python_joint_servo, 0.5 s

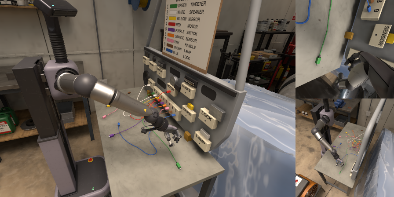R joints 143 64 -1 83 -99 -15 -22, 519 -540 130, 18 -68 -71, 85 47 -23, 16, tips 14 20 90, 14 59 92, 6 37 62, -8 34 55. Torso joints 807. Base. Camera 177 -978 673, 34 81 -48, 93 -37 3
arm.servo_j([2.497, 1.124, -0.009, 1.443, -1.723, -0.260, -0.382])
arm.gripper.move(0.016)
arm.move_thumb(0.014, 0.020, 0.090)
arm.move_index(0.014, 0.059, 0.092)
arm.move_middle(0.006, 0.037, 0.062)
arm.move_ring(-0.008, 0.034, 0.055)
torso.move(0.807)
base.move(0.000, 0.000, 0.000)

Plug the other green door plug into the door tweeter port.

arm.servo_j([2.121, 1.197, 0.389, 1.370, -2.398, -0.464, 0.486])
arm.move_index(0.015, 0.060, 0.091)
